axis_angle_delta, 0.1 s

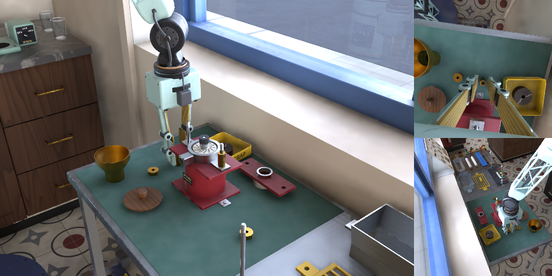R 592 -446 37, 0 0 -100, 100 0 0, 30. Base. Camera 68 -1357 677, 49 72 -49, 82 -57 -2

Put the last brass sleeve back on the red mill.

position: 0.0 0.0 0.0; gripper: 0.0
base: 0.0 0.0 0.0
